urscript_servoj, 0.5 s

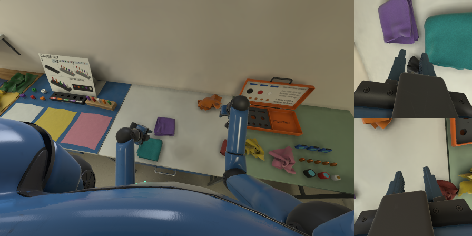R joints -2 15 105 -1 -100 2, 579 -202 993, 34 1 -94, 0 -100 0, 39. L joints 15 -20 129 16 -84 -121, 401 234 946, 47 -15 -87, -82 27 -50, 29. Torso joints 757. Base. Head 10 58. Camera 98 4 1668, 52 10 -85, 17 -98 0
servoj([-0.0416, 0.2595, 1.8276, -0.0136, -1.7386, 0.0331]) # right
rq_move(149) # right
servoj([0.2649, -0.3494, 2.2594, 0.2832, -1.4655, -2.1186]) # left
rq_move(177) # left
set_torso([0.757])
set_base([0.000, 0.000, 0.0000])
set_head([0.1738, 1.0130])

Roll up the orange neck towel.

servoj([-0.0373, 0.2586, 1.8277, -0.0111, -1.7376, 0.0302]) # right
servoj([0.2575, -0.3508, 2.2620, 0.2792, -1.4647, -2.1123]) # left
set_base([0.000, -0.001, 0.0001])
set_head([0.1757, 1.0131])
